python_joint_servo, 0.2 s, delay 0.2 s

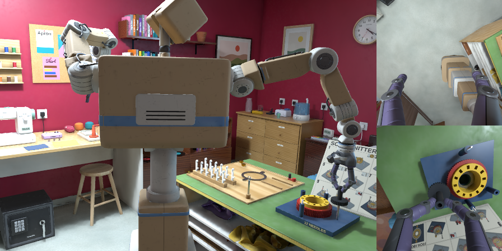R joints 35 117 -123 90 -3 21 59, -64 -680 937, 3 -1 -100, 96 26 2, 12, tips 0 -13 146, 0 15 147. L joints 129 20 -125 72 -84 40 -137, 453 279 1205, 0 0 -100, 0 -100 0, 126, tips 0 75 146, 0 -74 147. Torso joints 617. Base. Camera -1109 48 1380, 97 -12 -19, -12 -99 2
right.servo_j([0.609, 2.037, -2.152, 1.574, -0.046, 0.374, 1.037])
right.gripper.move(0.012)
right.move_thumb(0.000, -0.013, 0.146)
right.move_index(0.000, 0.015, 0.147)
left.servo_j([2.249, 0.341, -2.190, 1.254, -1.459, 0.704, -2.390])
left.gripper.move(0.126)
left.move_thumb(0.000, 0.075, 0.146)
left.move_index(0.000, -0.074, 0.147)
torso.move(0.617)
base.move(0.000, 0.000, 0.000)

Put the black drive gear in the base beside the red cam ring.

right.servo_j([0.635, 2.008, -2.188, 1.555, -0.031, 0.362, 1.045])
right.gripper.move(0.000)
right.move_thumb(0.000, -0.004, 0.142)
right.move_index(0.000, 0.001, 0.141)
